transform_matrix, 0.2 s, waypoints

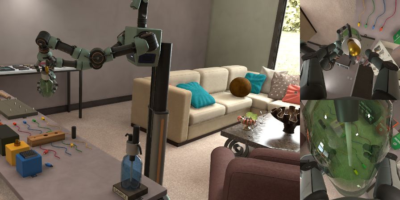R 675 -59 231, 12 67 -73, 99 -12 5, 66, tips 0 -43 144, 12 39 146, -12 42 146. L 677 25 398, -2 -58 -81, 87 39 -31, 72, tips 0 47 145, 12 -42 147, -12 -41 147. Base. Camera 637 1938 720, -32 -91 -26, -95 31 7
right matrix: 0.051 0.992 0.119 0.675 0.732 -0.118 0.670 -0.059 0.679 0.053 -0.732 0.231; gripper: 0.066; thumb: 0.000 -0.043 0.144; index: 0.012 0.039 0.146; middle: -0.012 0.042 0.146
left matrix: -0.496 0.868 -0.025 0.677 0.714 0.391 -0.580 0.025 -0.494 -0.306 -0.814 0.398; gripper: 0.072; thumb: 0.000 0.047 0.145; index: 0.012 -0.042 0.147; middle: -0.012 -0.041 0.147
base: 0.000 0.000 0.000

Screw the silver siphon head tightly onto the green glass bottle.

right matrix: 0.057 0.985 0.164 0.675 0.727 -0.153 0.670 -0.058 0.685 0.081 -0.724 0.234; gripper: 0.051; thumb: 0.000 -0.012 0.138; index: 0.012 0.009 0.139; middle: -0.012 0.012 0.139
left matrix: -0.849 0.527 -0.028 0.677 0.442 0.681 -0.583 0.038 -0.288 -0.508 -0.812 0.415; gripper: 0.070; thumb: 0.000 0.045 0.146; index: 0.012 -0.044 0.147; middle: -0.012 -0.043 0.147
